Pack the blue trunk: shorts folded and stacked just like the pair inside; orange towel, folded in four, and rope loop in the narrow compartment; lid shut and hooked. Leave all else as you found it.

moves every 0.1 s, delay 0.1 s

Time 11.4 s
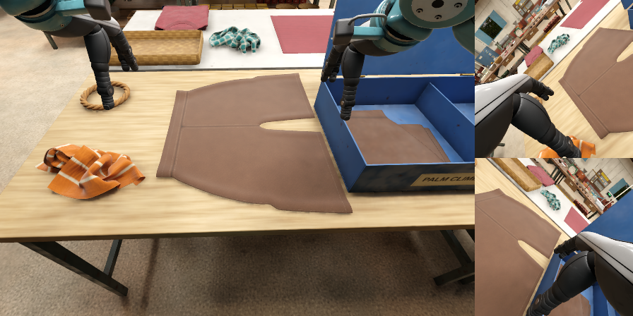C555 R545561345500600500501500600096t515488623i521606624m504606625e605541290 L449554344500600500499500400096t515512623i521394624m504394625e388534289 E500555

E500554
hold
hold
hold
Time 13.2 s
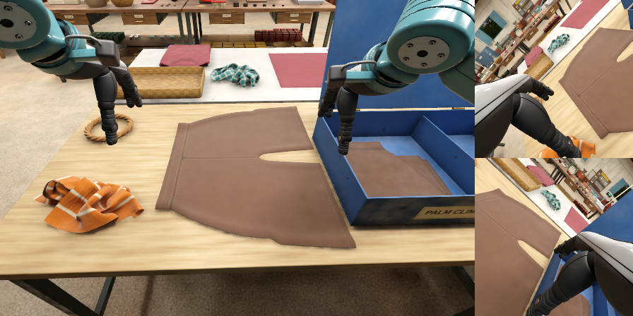C542 R544565342500600500501500600096t515488623i521606624m504606625e605545288 L449558341500600500499500400096t515512623i521394624m504394625e388538286 E500542

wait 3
R500499500 L500499500
Re500501502 Le500502501
hold
R500500500e499506504 Le501505504
Re498507506 L500498500e502507505
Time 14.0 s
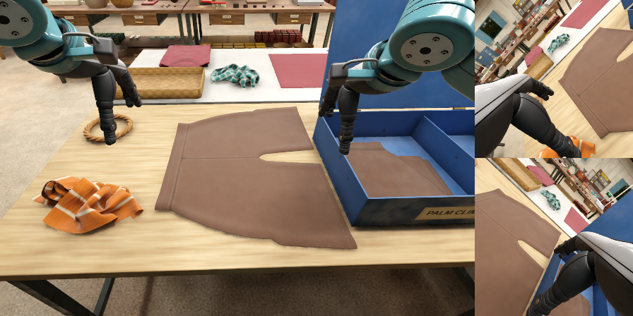C542 R545564342500600500501500600096t515488623i521606624m504606625e605544288 L449557341500600500499500400096t515512623i521394624m504394625e388538286 E500542

Re498509507 Le502509507
R500498500e498508508 Le502508507
Re498509508 Le502509508
Re497510509 Le503510508
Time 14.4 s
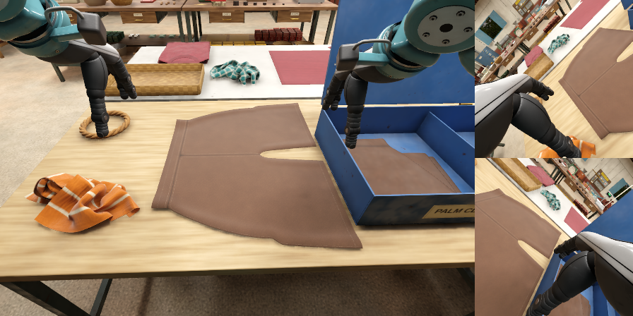C542 R544557339500600500501500600096t515488623i521606624m504606625e605542288 L449551338500600500499500400096t515512623i521394624m504394625e389535286 E500542

Re497510509 Le503510509
Re496510510 Le504511509
Re496510510 Le504510509
Re496509510 Le504510509
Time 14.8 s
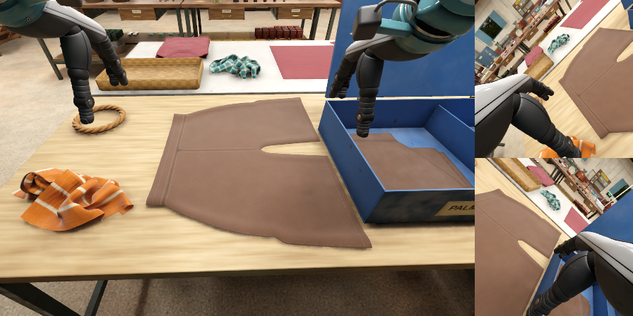C542 R544549335500600500501500600096t515488623i521606624m504606625e603538288 L449542334500600500499500400096t515512623i521394624m504394625e390531285 E500542

Re496510510 Le504510510
Re495510511 Le505510510
Re495510511 Le505511510
Re495510511 Le506511510
